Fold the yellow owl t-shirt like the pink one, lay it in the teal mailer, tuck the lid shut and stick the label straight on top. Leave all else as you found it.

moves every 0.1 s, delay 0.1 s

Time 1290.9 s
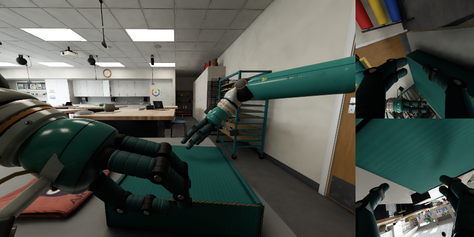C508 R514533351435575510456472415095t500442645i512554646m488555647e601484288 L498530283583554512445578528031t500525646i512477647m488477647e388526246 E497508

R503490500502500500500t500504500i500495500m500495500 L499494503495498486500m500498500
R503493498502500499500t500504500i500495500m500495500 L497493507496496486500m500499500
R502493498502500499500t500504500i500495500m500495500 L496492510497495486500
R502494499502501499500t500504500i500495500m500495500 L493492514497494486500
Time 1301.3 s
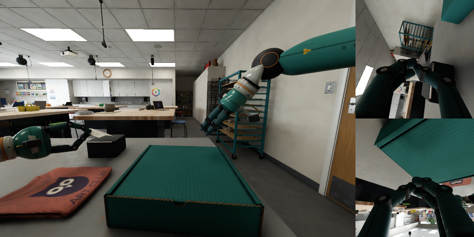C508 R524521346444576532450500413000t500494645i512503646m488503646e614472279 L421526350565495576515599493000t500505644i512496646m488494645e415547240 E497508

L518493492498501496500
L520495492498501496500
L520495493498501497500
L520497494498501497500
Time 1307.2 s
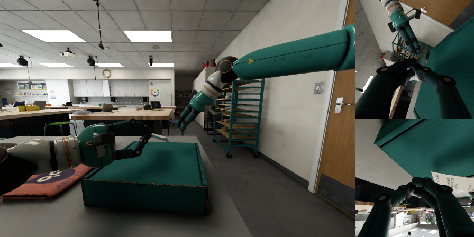C508 R504521358444576532450500413000t500494645i512503646m488503646e594474292 L478523330570499571526594476000t500505644i512496646m488495645e439557222 E497508

hold
hold
L501500501499499499500
L501501501497499498500
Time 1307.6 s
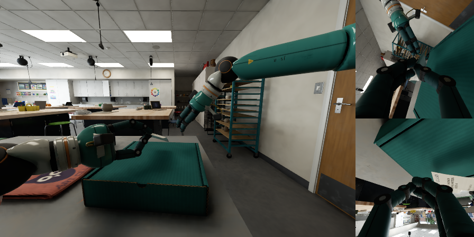C508 R504521358444576532450500413000t500494645i512503646m488503646e595474292 L478523330570499571526594476000t500505644i512496646m488495645e439557222 E497508

L501501502496499497500
L502501503495498496500
L502502503495497496500
L502502503495497496500
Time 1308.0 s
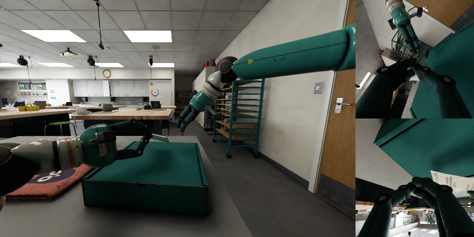C508 R504521358444576532450500413000t500494645i512503646m488503646e595474292 L479523331569500573531591472000t500505644i512496646m488495645e441557222 E497508

L502501503494498496500
L502501504494498496500e517499502
L502501504495498496500e522498502
L502502503494497496500e520498501
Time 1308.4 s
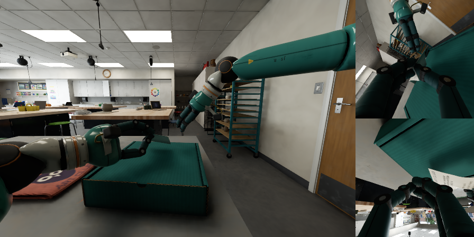C508 R504521358444576532450500413000t500494645i512503646m488503646e595474292 L479524333566501575537586466000t500505644i512496646m488495645e447557222 E497508

L502502503494497496500
L502502503495498496500
L502501502496498496500
L501501502497499497500
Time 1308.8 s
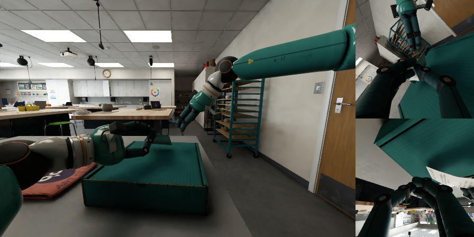C508 R504521358444576532450500413000t500494645i512503646m488503646e595474292 L480525334563504577545580460000t500505644i512496646m488495645e454556223 E497508

L500500501498499499500
L500500500
hold
hold
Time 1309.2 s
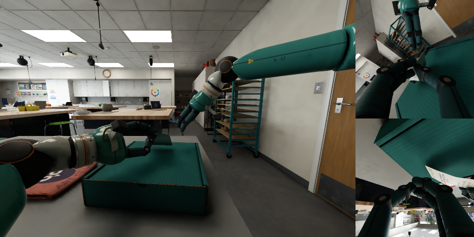C508 R504521358444576532450500413000t500494645i512503646m488503646e595474292 L480525335562505578547578458000t500505644i512496646m488495645e455555223 E497508

R498500501500498500500
R496500501500496499500
R494500502499494499500
R492500503500492499500 L499500500
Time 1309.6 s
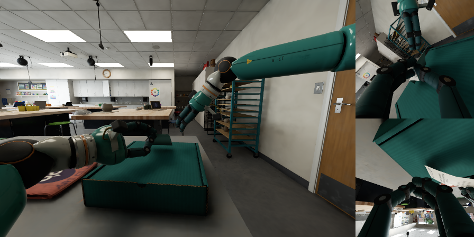C508 R503521358443577530453500412000t500494645i512503646m488503646e594475292 L480525334562505578547578458000t500505644i512496646m488495645e455555223 E497508

R491502502500491498500
R491501502499491498500 L499501499
R491501501499491499500
R492502501500491499500
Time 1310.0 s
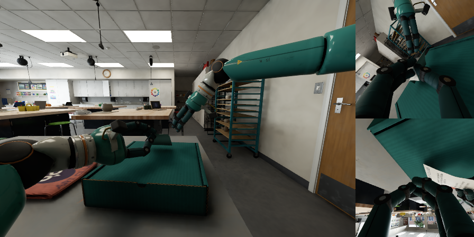C508 R499522359442578522465500406000t500494645i512503646m488503646e588476295 L480525334562505578547578458000t500505644i512496646m488495645e455556222 E497508

R492503501500491498500 L500501500
R492502500500491498500
R492502500500491499500 L499502499
R492502500499491499500 L500502499
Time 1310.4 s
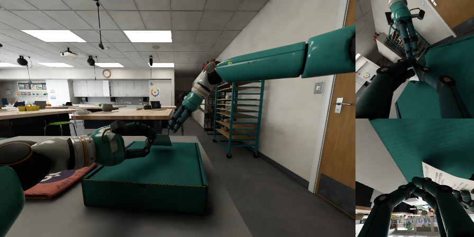C508 R495523359441580513479501402000t500494645i512503646m488503646e580478297 L480525334562505578547578459000t500505644i512496646m488495645e455556222 E497508

R491503499499491498500
R491503499500491498500 L500501500
R492503499500491499500 L499502500
R492504499500492499500 L499503499
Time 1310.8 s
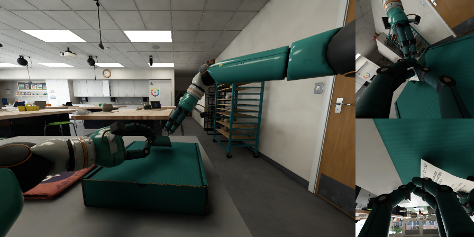C508 R491524358442581504493500400000t500494645i512503646m488503646e573479299 L480526334562505578547578458000t500505644i512496646m488495645e455556222 E497508

R492506498500494499500 L500503499
R491508497 L501503499
R492510497 L501504500
R493511497 L500504500
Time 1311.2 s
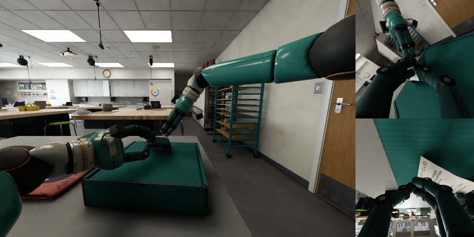C508 R488527358443582500500500400000t500494645i512503646m488503646e568480299 L480527334562505578547578458000t500505644i512496646m488495645e455556221 E497508

R495510497 L499503500
R497507498 L499502500
R498503499 L500501500
hold
